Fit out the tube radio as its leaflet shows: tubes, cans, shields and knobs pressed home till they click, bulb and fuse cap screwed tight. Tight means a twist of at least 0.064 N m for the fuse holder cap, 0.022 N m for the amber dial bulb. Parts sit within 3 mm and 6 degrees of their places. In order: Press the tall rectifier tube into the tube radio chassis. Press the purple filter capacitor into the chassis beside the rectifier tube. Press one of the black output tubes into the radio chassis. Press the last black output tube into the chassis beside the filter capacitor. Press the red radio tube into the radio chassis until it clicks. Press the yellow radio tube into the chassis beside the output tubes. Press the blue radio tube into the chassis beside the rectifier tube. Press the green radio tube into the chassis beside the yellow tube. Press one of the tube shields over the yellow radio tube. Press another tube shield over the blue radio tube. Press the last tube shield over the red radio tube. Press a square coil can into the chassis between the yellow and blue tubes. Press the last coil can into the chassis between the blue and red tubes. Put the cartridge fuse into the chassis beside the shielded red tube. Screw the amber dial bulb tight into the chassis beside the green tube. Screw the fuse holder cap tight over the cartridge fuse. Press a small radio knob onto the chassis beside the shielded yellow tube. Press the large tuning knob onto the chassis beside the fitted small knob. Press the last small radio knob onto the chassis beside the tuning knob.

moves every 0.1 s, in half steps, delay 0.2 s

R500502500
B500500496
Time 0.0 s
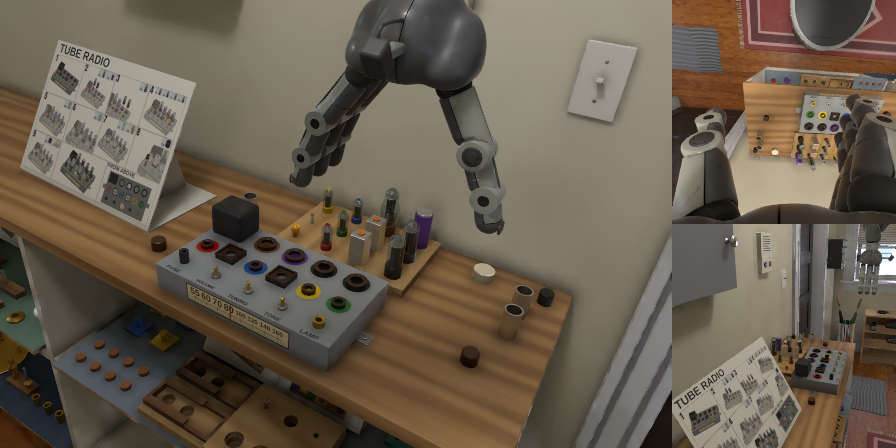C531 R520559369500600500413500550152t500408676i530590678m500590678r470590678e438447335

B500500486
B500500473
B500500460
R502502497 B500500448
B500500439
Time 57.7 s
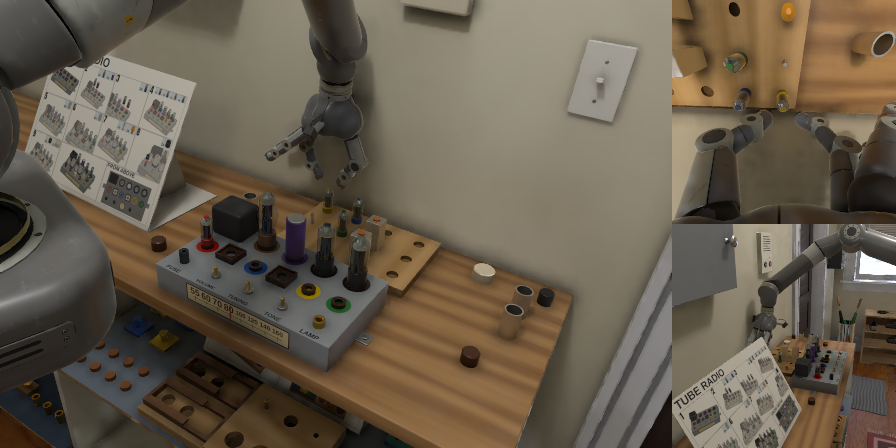C531 R507624502501599514413494549030t500472676i530625657m500526678r470622659e483504412

hold
R500514500
R500526500
R500536500
R502536501
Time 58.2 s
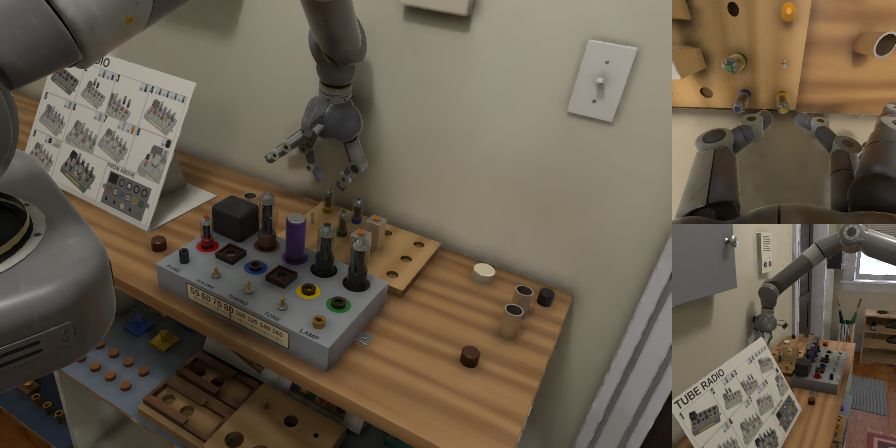C531 R507627502501599514413494549030t500472676i530625657m500526678r470622659e483506413

R500534500
R500528500
R500516500
R501506498
hold
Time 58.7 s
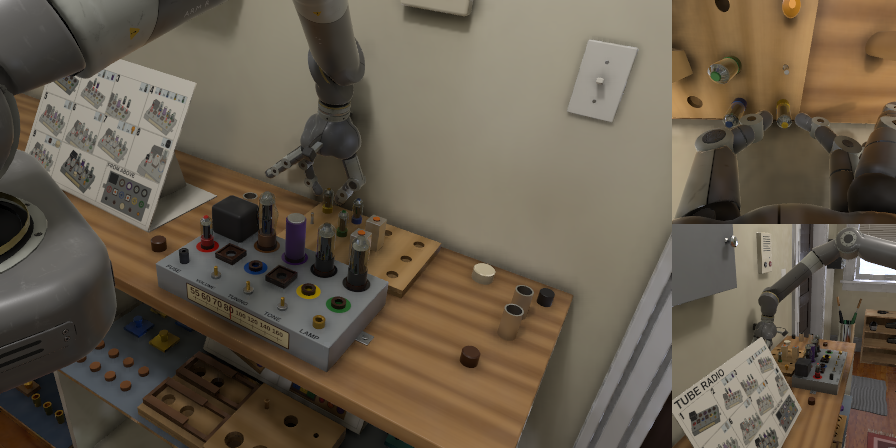C531 R507635502501599514413494549030t500472676i530625657m500526678r470622659e484511414

R500502500
Rt500504500m500495500r500502498
Rt500505500m500494500
hold
Rt500505500m500494500
Rt500505500m500494500
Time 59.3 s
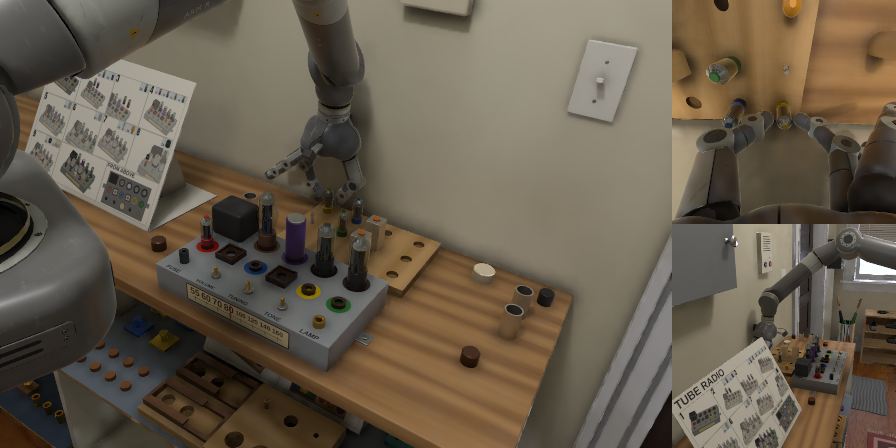C531 R507634502501599514413494549022t500476676i530625657m500521678r470621660e484511414

Rm500494500
Rt500503499m500494497
Rt500509496i500497503m500484493r500499500
Rt500515494i500493506m500475488r500496503
Rt500517493i500491508m500475488r500493506
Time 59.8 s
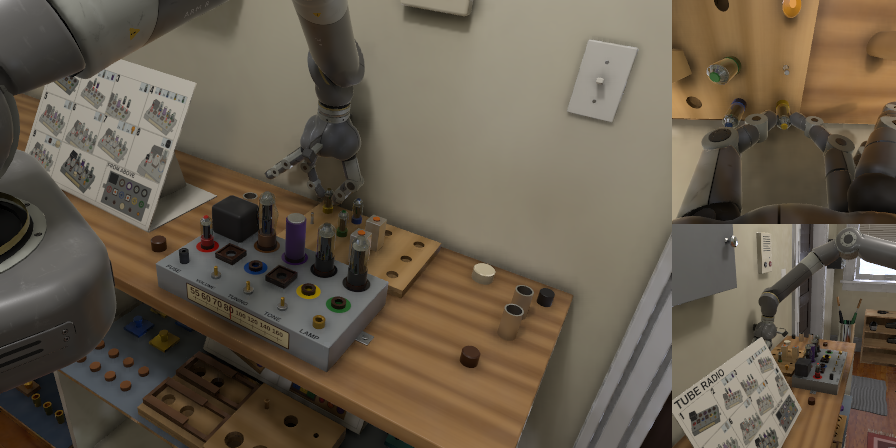C531 R507634502501599514413494549017t500478676i530624657m500518679r470621660e484511414

R501498498t500517493i500492507m500474488r500494504
R501484498i500492506r500496503
R499468496i500492505r500496503
R495452478i500494504r500494504
R493440457500498500500i500493504r500497502
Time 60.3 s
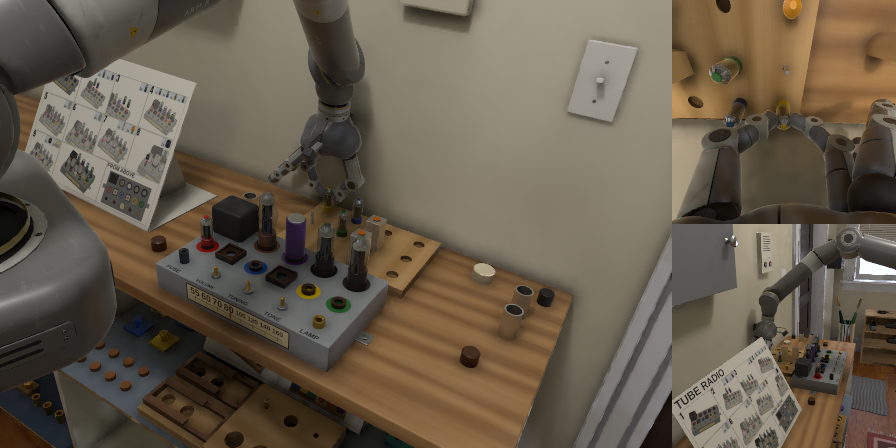C531 R507632502502599514413494549014t500479675i530613667m500517678r470612668e484508413

R488436435i500492505
R485438422r500499500
R485442415498498501500i500494503r500498501
R486446412
R484450411498498501500r500495502
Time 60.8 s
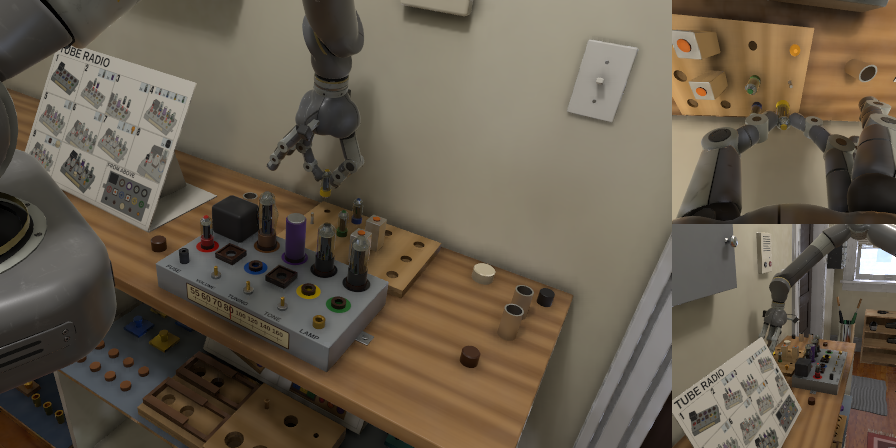C531 R504615486502599515413494548014t500479675i530602673m500517678r470607671e483485399

R482452409498498501500i500497501
R483454407498498501500
R483460407498498501500i500496502r500494503
R484470401498498501500i500497501r500493503
R483482398498498501500
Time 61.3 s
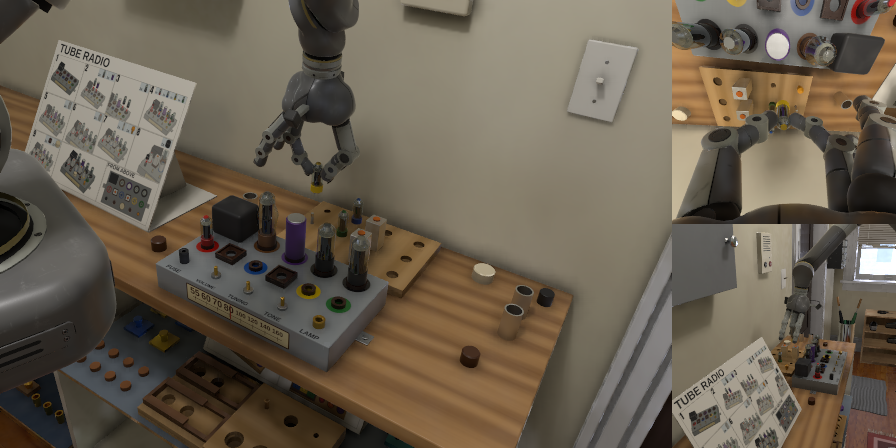C531 R499601461502599515412495547014t500479675i530597675m500517678r470601673e478465379

R485504399498498501500
R490524402
R502548412
R513568427499502502500
R517578451500506500500
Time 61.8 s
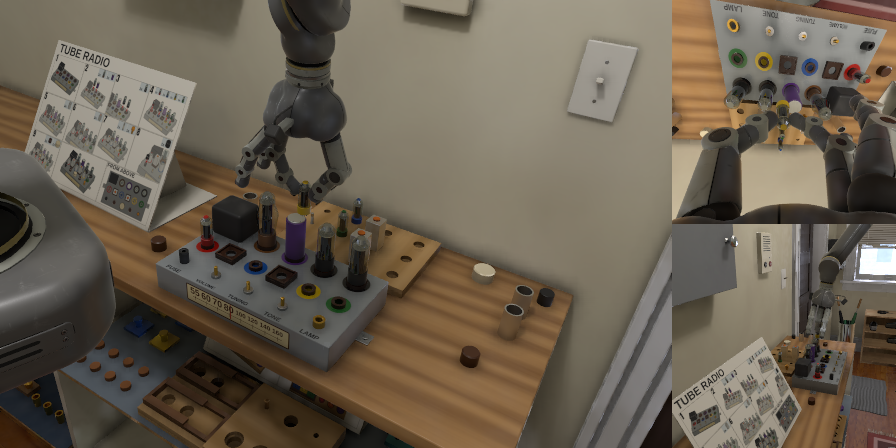C531 R496601434501599514411495545014t500480675i530594676m500517678r470594676e475457366

R518576472498508499500
R507562487
R503544497501502498500
R502524501
hold
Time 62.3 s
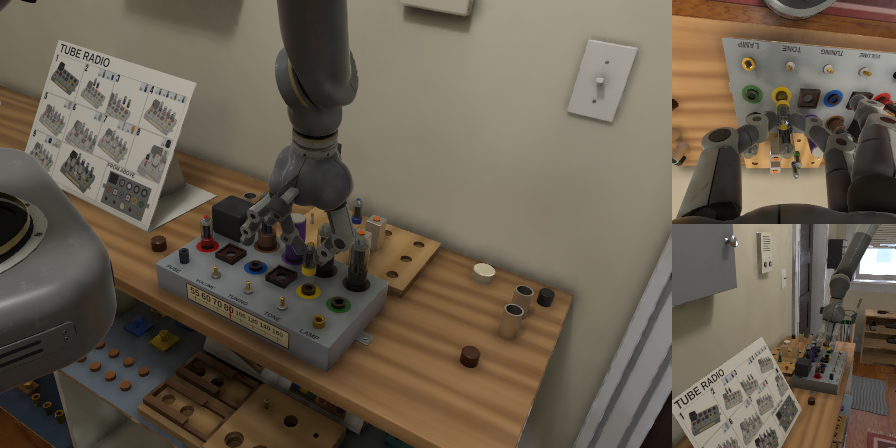C531 R499619424501599514413494549014t500480675i530594676m500517678r470594676e483465372

R500502500
hold
hold
hold
R498508499
R498512499502500499500
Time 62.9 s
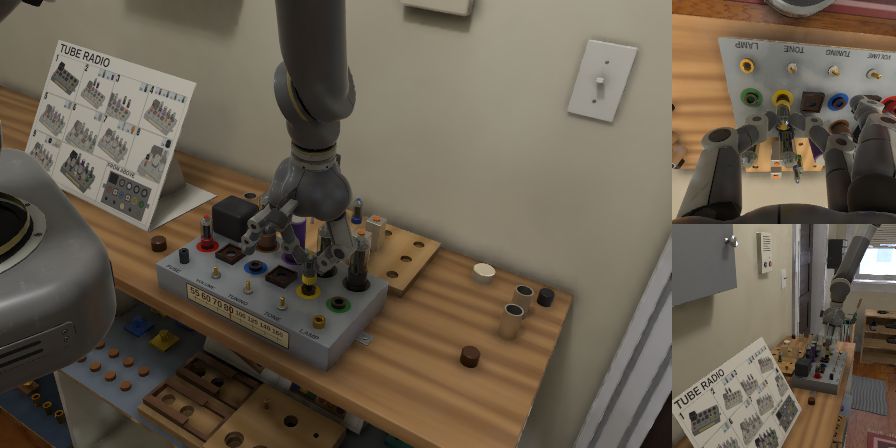C531 R500621424502599514413495549014t500480675i530594676m500517678r470594676e483465373

R498512499
R498508499501500498500
R499508502
R500510500
R500510500
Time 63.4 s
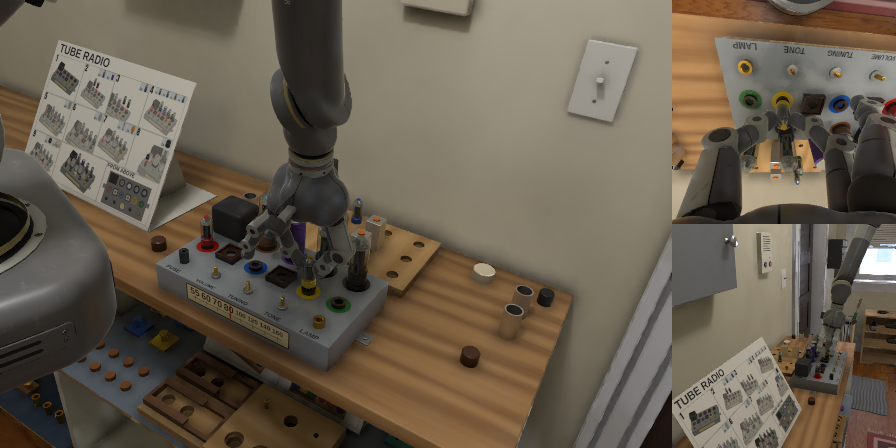C531 R499623424503599515413495549014t500480675i530594676m500517678r470594676e482466376

R500510500
hold
hold
hold
R500510500
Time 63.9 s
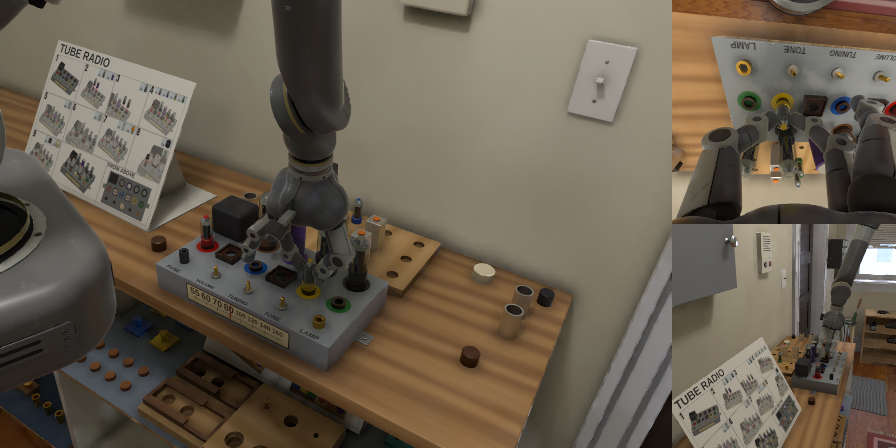C531 R499625424503599515413495549014t500480675i530594676m500517678r470594676e483467377

R500516500
R499520498
R499524498
hold
hold
